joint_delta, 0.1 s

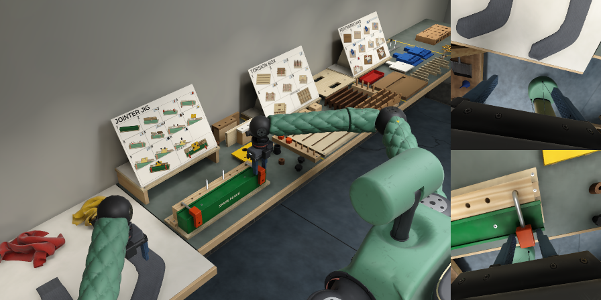R joints 90 54 -92 103 89 -88 50, 784 -301 106, 0 0 -100, 0 -100 0, 42. L joints 103 78 -86 121 101 -103 45, 599 450 273, 0 0 -100, 0 -100 0, 110. Torso joints 630. Base. Camera -220 821 1264, 60 -56 -58, -69 -72 -3

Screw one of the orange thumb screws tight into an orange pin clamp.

R510501502500508492499500 L505501492501500503500500 T502 B500500500
